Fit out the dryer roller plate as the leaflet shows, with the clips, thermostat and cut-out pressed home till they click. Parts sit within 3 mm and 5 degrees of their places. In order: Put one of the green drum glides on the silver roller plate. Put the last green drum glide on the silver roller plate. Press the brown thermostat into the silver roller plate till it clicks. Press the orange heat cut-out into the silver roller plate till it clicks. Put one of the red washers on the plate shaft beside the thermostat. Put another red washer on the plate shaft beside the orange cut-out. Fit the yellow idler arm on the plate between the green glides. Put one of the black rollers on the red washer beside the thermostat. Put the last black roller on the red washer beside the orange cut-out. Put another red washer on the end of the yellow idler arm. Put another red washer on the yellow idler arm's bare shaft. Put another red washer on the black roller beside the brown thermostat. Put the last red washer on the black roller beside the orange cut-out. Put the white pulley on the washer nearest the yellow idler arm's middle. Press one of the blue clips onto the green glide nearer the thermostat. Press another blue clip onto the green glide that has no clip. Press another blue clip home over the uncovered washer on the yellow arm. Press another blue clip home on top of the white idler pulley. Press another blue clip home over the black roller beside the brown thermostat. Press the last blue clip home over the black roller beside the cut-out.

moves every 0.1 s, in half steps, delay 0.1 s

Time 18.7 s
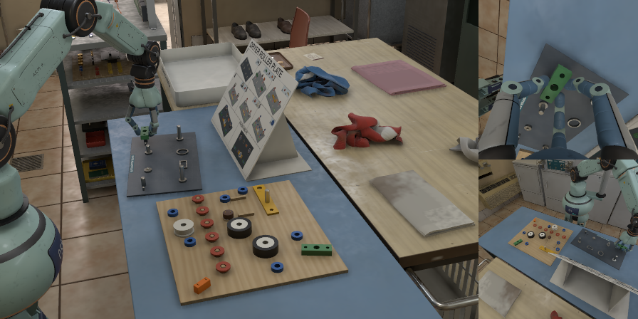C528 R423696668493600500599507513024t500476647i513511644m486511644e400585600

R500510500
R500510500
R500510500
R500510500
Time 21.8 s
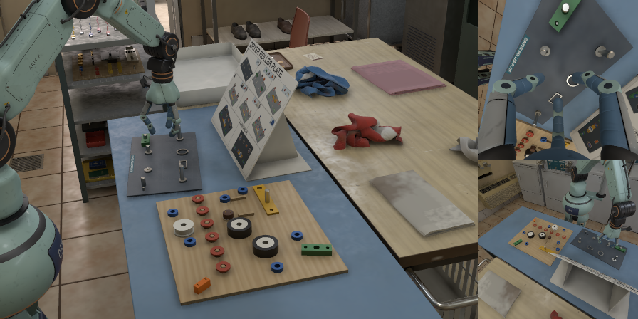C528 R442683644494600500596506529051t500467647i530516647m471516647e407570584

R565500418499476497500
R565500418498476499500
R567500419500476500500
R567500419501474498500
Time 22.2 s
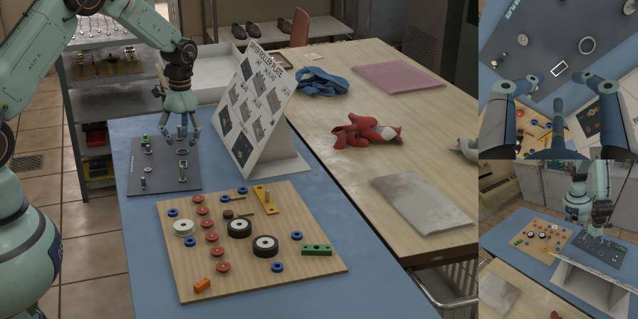C528 R457683625495600499589505545051t500467647i530516647m471516647e414566574

R565500418499474497500
R565500418499474497500
R565500418499472497500
R565500418499472497500
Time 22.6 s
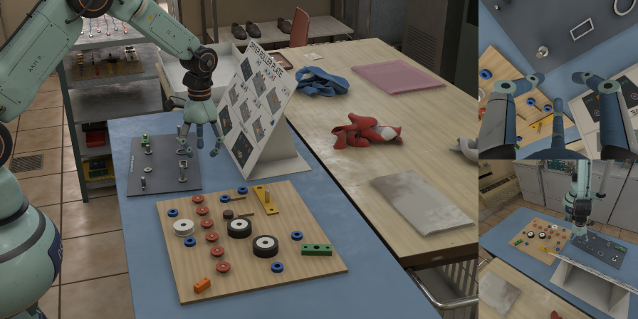C528 R474683604497600498576504564051t500467647i530516647m471516647e422565563

R565500418501472498500
R566502416500472500500
R567502419499472497500
R567500419499472497500
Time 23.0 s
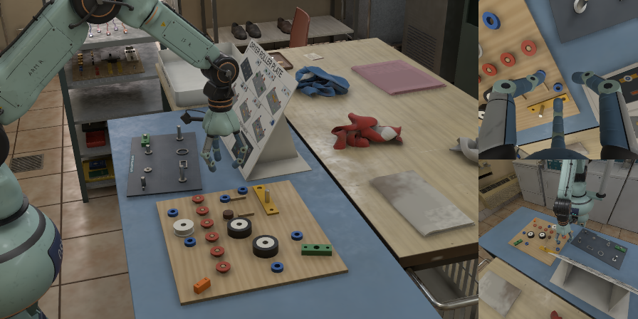C528 R486683588497600498563503578051t500467647i530516647m471516647e427566556

R564498419499474497500
R565500418501474498500
R567500419501474498500
R568500417501474498500
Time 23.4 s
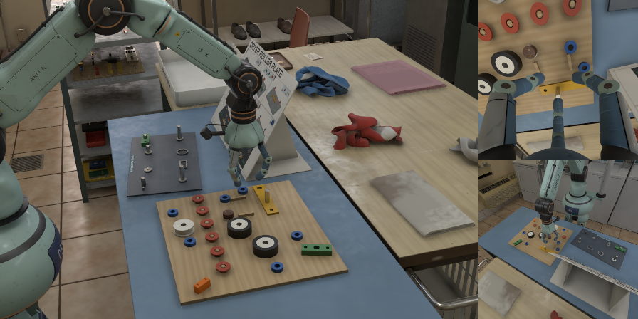C528 R501683570498600499545502589051t500467647i530516647m471516647e434570548

R565500418499476497500
R565502418499478497500
R567502419501478498500
R567506419501480498500
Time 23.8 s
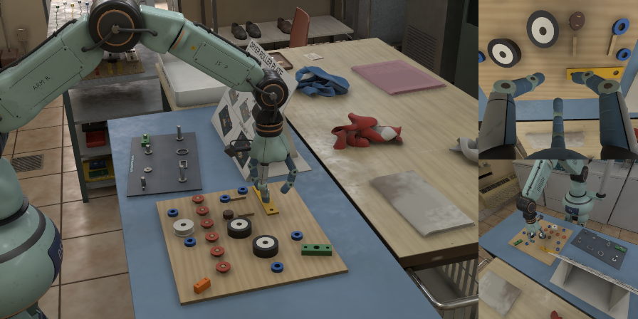C528 R516683551499600499528501596051t500467647i530516647m471516647e441577539

R565510418501482498500
R564516419501484498500
R561524424499486497500
R551532439499488497500
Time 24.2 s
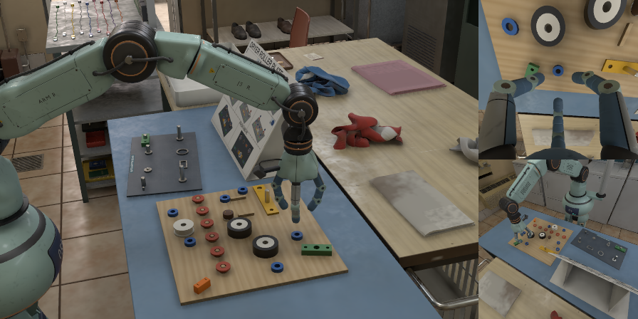C528 R530685533499600500514500599051t500467647i530516647m471516647e450590529

R535536458
R520534477500496500500
R509526489
R502516497
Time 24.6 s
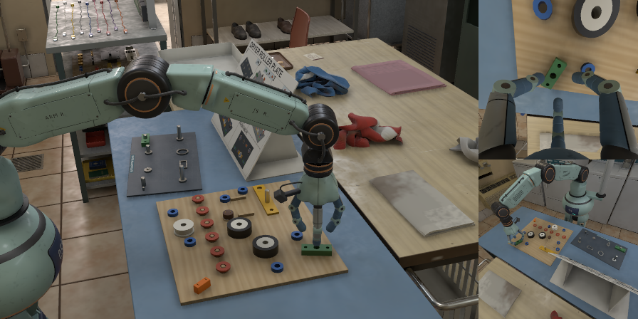C528 R538692523499600500507500600051t500467647i530516647m471516647e455605524

R500508500
R499506502
hold
hold
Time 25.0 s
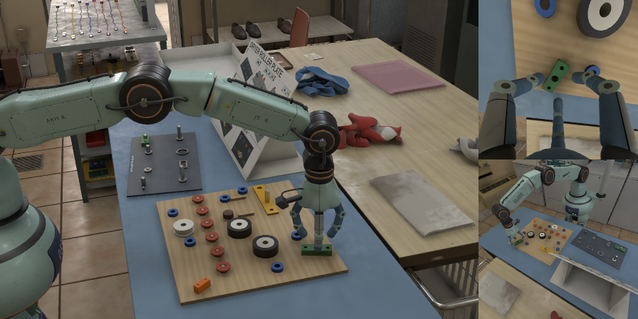C528 R538695523500600500507500600051t500467647i530516647m471516647e455606524

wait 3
R501502498
R501504498
R499506497500502500500
R499508497
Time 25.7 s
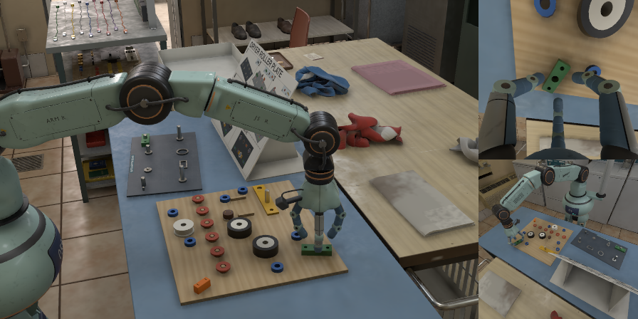C528 R539695522500600500507500600051t500467647i530516647m471516647e455607524

R499508497
R500508500
R500510500
R500510500
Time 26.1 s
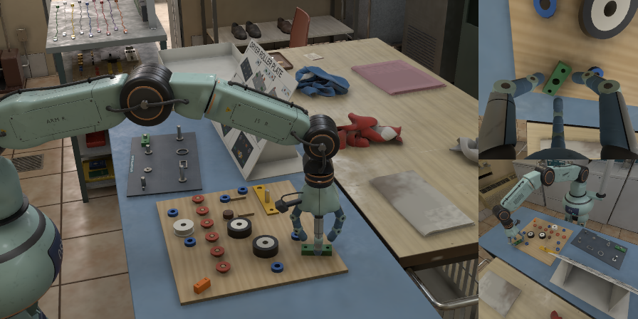C528 R538697522500600500508500600051t500467647i530516647m471516647e456607524

R500508500
R500508500
R500510500
R500510500
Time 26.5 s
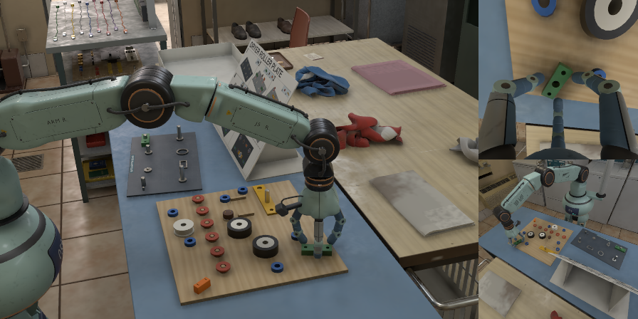C528 R538699522500600500508500600051t500467647i530516647m471516647e456609524

R500506500
hold
hold
Rt500506500i494497500m504498500
hold
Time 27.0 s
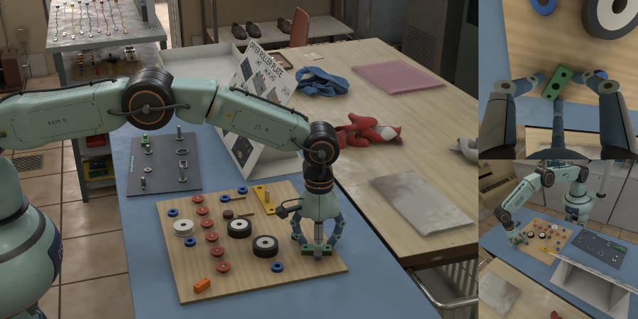C528 R538701522500600500508500600051t500467647i530516647m471516647e456609524

Rt500506500i494497500m504498500
Rt500506500i494497500m504498500
Rt500506500i494497500m504498500
Rt500506500i494497499m504498500
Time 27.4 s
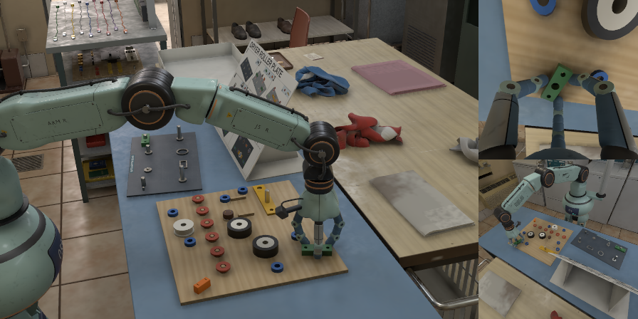C528 R538701522500600500508500600036t500475647i522513647m476514647e456609524

Rt500500499i499499499m505497500
hold
Rm505496499
Rm505496500
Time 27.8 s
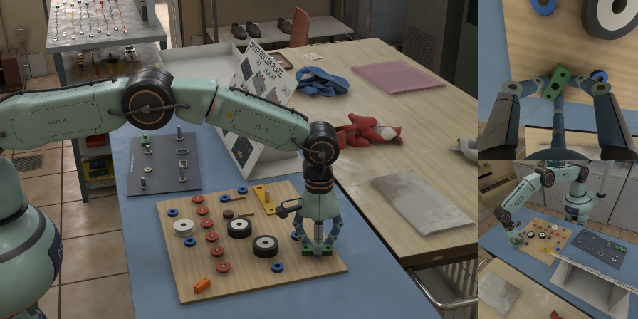C528 R538701522500600500508500600033t500475647i520512647m479513647e456609524

Rt500501500m505496500
Ri499499499m501498499
R500502500t500505499i495497498m505496497
Rt500508497i491495496m508494495
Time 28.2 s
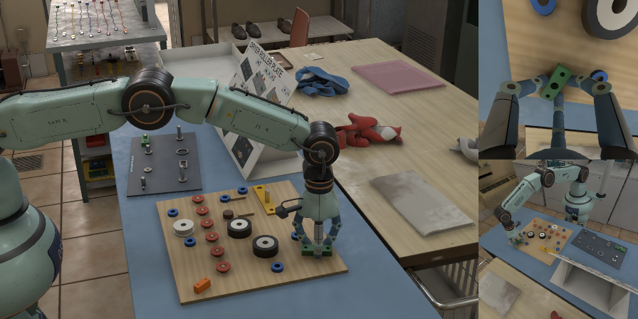C528 R538701522500600500508500600031t500473647i520512646m483511648e456609524

Rt500510496i490494495m510493494
Rt500510496i493494497m507494496
R499490502t500511496i497494499m504493498
R496472502t500510496i499494499m501493499
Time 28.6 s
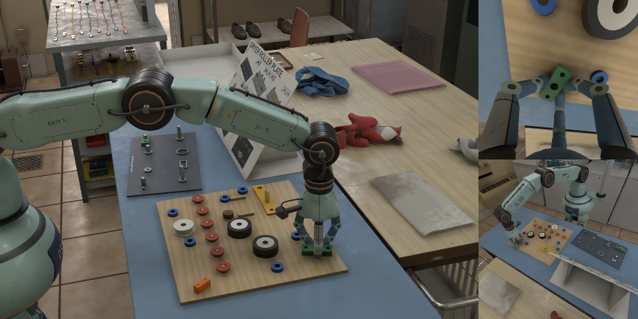C528 R538701522500600500508500600022t500475647i513510644m489510644e456610524

R484454512500506500500i499493499
R464440528500512500500
R441440543500518500500
R425452554500524500500i499493498m500492498
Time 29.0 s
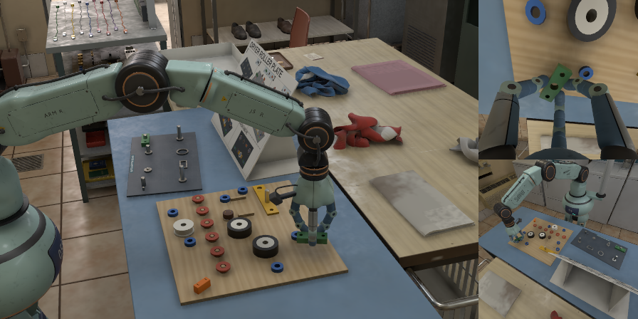C528 R535692525500600500513500599022t500475647i513510645m489510645e453598525

R417468561499528502500
R414480562499530502500
R413488563501532503500t500511496i501493499m499493499
R412494565501532503500
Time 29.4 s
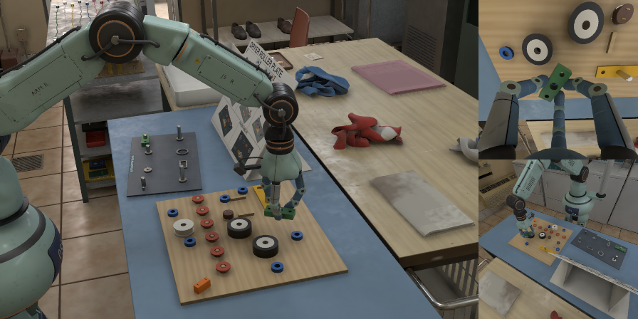C528 R517684538501600500533500595022t500474647i513509644m488509645e442576532

R412498565501532503500
R413500563499534502500
R413500563499534502500
R412500565502534501500t500512496i501492499
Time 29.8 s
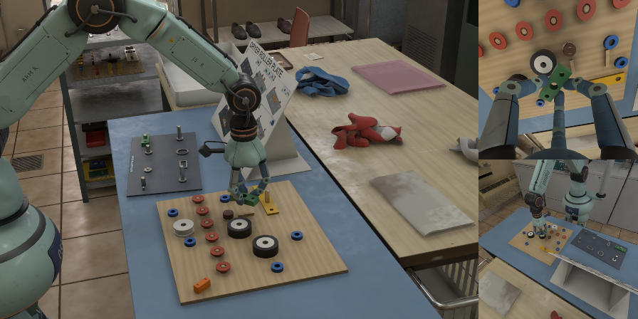C528 R498683552501600499555500583022t500474647i513509645m488509645e431564539

R413500563502536501500
R413500563501536503500
R413500563501534503500t500511496i495496497m505495497
R413500563501534503500
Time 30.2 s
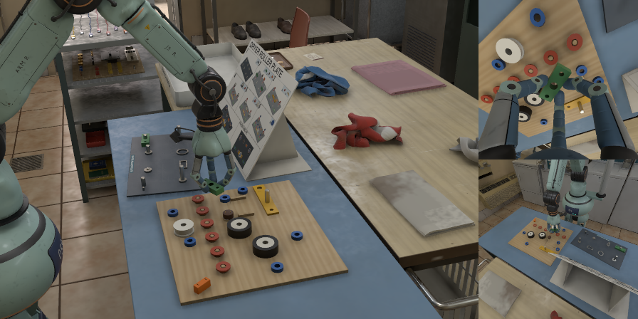C528 R479683567501600500576500566022t500474647i513509645m489509645e421557545

R413500563500534500500
R414502562500534500500
R413504563501532503500
R415506564501530503500
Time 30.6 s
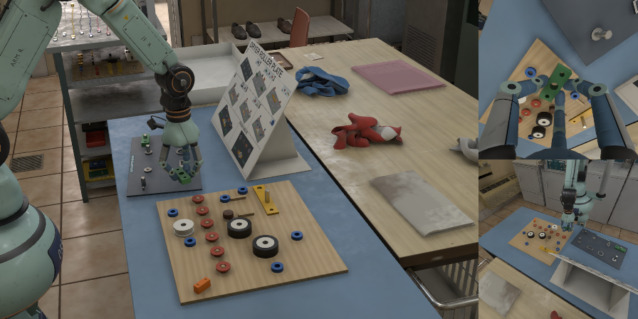C528 R459683581501600499590499544021t500474647i512510644m489509644e412552552

R417512561502530501500
R420516560502528501500
R429522552501524503500
R448528539501516503500
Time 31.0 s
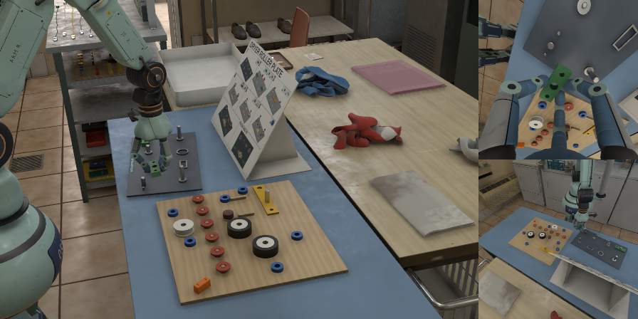C528 R440686595501600499597499522021t500474647i512510644m489509644e405551559

R470528524502510501500
R487522511
R496516502
R500510500
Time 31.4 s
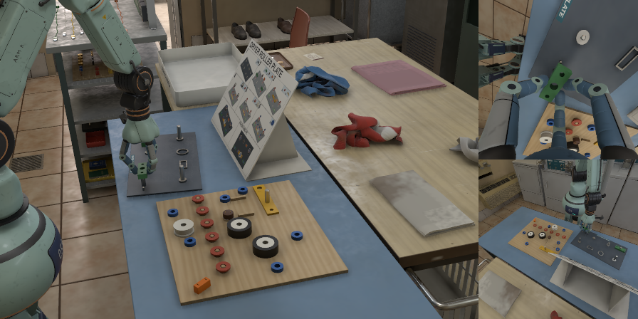C528 R432691601500600500599500514021t500474647i512510644m489509644e404553565

R502506501
hold
R500500500
hold
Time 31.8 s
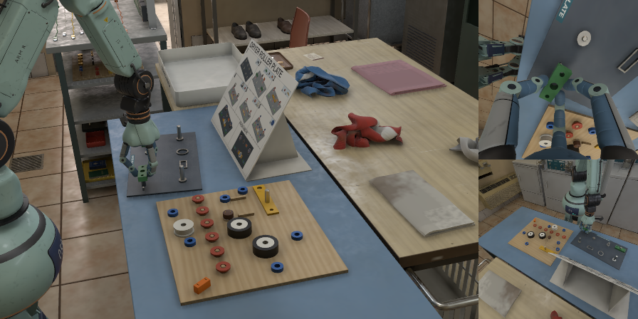C528 R432693601500600500599500514021t500474647i512510644m489509644e405554566

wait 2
R500500500499500502500
R500500500500502504500
R498502499501502505500
R498502499501500507500i497494497m504493496
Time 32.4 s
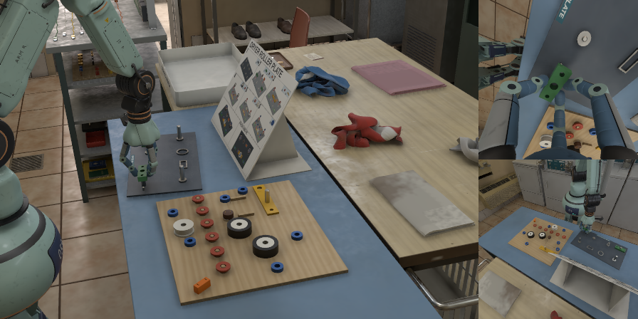C528 R432693601498600500599502513021t500474647i512510644m489509644e405555566

R500504500
R499506502
R499510502
R500510500i496495498m504495498
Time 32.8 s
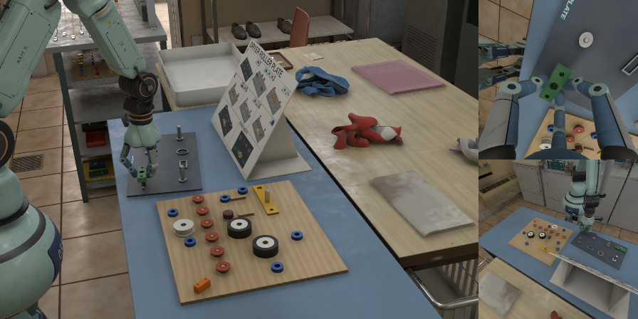C528 R432694601495600500599504513021t500474647i512509644m490509644e406555566

R500510500
R500510500
R500510500
R500510500
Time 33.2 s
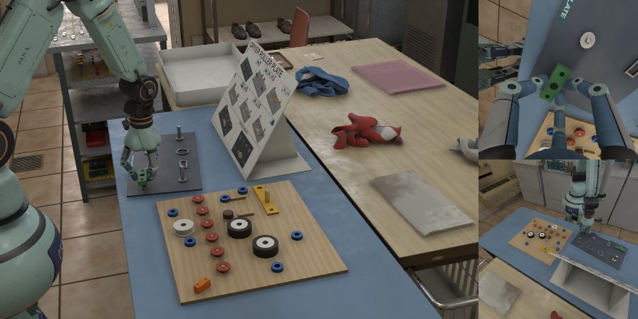C528 R432696601496600500599504513021t500474647i512510644m490510644e407557567

R500510500
R500510500
R502510501
R500510500
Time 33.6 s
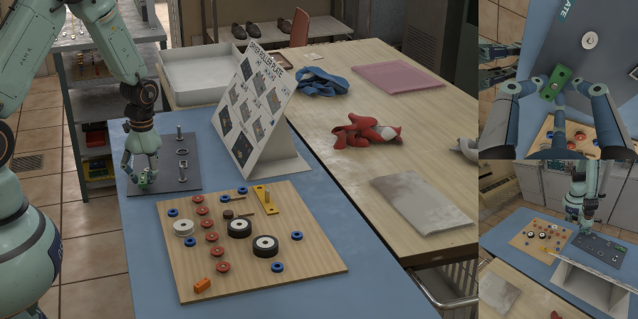C528 R432699601496600500599504513021t500474647i512510644m490510644e409558569

R500510500
R500510500
R500508500
hold
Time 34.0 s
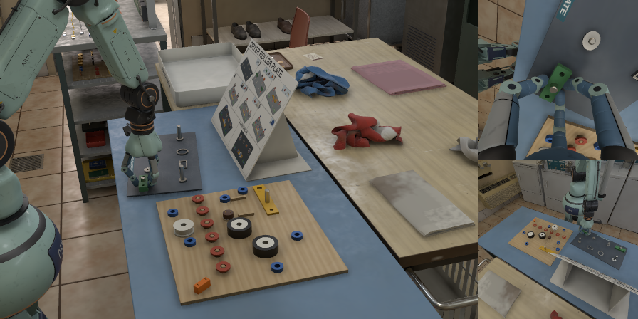C528 R432701601495600500599504513021t500474647i512510644m490510644e410560570

hold
Rt500508498i497496498m503495498
Rt500503499i499499499m501498499
Rt500499500i501500500m499501500
Rt500497500i503501500m497502500
Rt500495499i505502500m495502500
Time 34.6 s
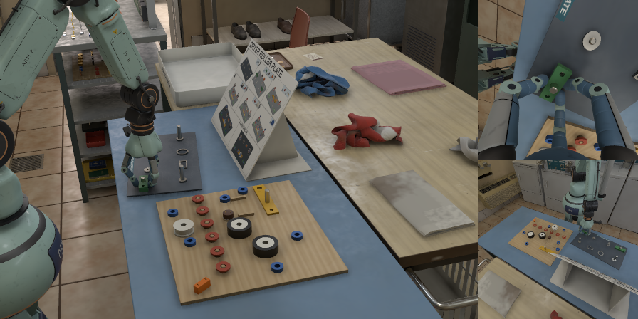C528 R432701601495600500599504513023t500473647i513510644m489510644e410560570

Rt500492499i512505501m486505501
Rt500496500i511505502m487504502
Rt500501500i508503502m490503502
R501498498i505501501m493502501
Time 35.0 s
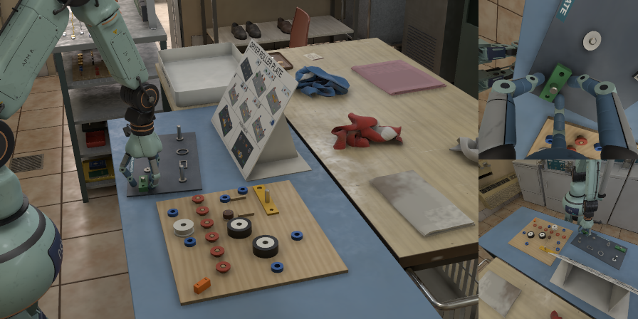C528 R432701601496600500599504513042t500466647i523515645m478514645e410560570

R501484498i504501501m494502502
R505466496500504500500m495501501
R518448485500514500500i501500500m499500500
R534440473500522500500t500503500i497498500m504498500
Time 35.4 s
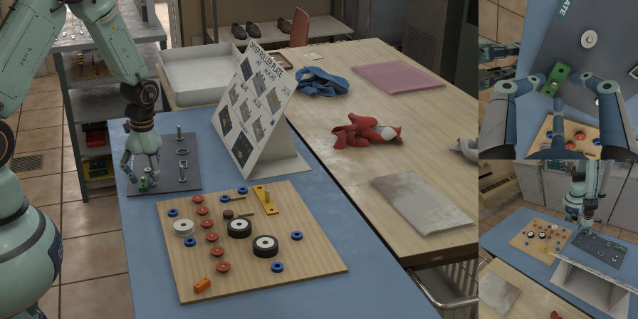C528 R433697600496600500599504512047t500469646i527516646m472516647e408557568

R543450465500528500500t500503499i496498499m505498499
R546466464498534499500t500503500i497499500m504498500
R546478464498536499500t500503499i497498499m503498499
R546484464498536499500t500499500i501500500m499500500
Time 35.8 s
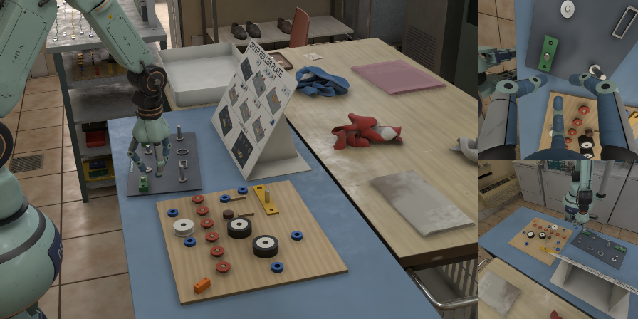C528 R443686592496600501599504487040t500472646i524514646m476514646e407551557

R543488465498534499500t500502500i496498499m504498499
R542492466498534499500t500498501i501501501m499501501
R541494468498534499500t500502499i497498499m503498499
R541496468498536499500t500499501i501501501m498501501
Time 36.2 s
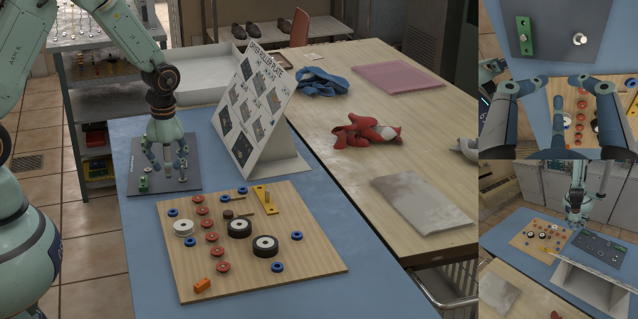C528 R451684586497600502594503465037t500473646i522513646m478513646e410551553

R541498468498536499500
R541500468498534499500t500499501i502501501
R541502468498534499500
R541500468499536497500
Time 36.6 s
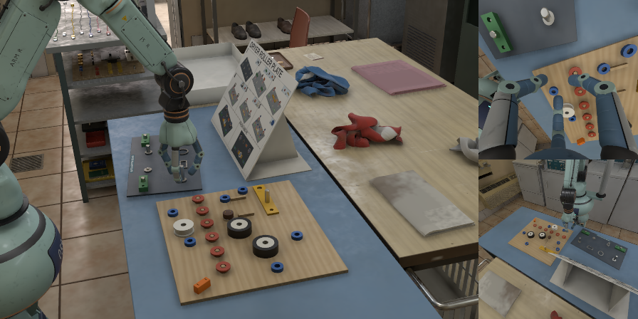C528 R460683578498600501581503441039t500472647i523514647m476514647e413552550

R539500467499536497500
R541502468498534499500
R541504468498534499500
R541504468498534499500
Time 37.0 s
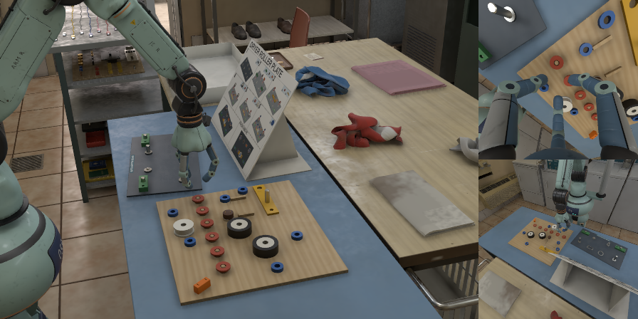C528 R469683571499600501561502421039t500472647i524514647m476514647e418554547

R542506466498534499500
R546510464498534499500
R549514463498534499500
R547520462500534500500
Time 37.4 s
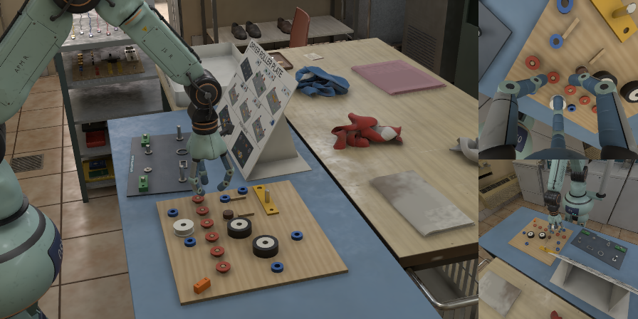C528 R479685564499600501539501408039t500472647i524514647m476514647e423557544

R538528469500528500500
R529532477498520499500
R518528489498512499500
R506520497
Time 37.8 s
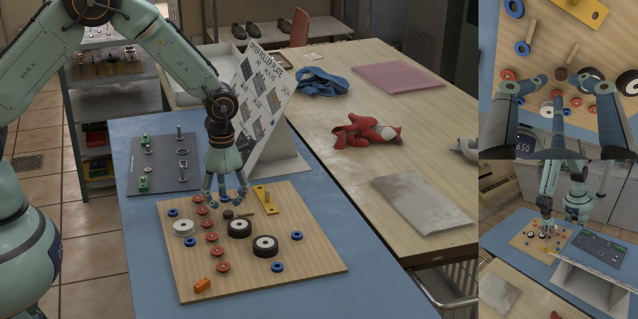C528 R488691556499600500517500401039t500472647i524514647m476514647e431565542

R501512498
hold
R500502500
hold
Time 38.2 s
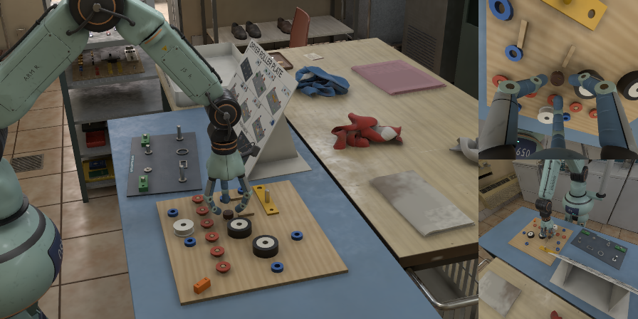C528 R488694556499600500516500401039t500472647i524514647m476514647e432565542

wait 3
R500502500
R499504502
R498506503
R498506503
R499506502
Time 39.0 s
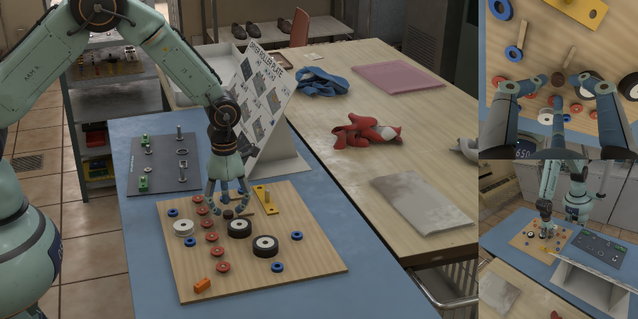C528 R488694556499600500516500401039t500472647i524514647m476514647e432566542

R500506500
R500508500
R500508500
R500508500
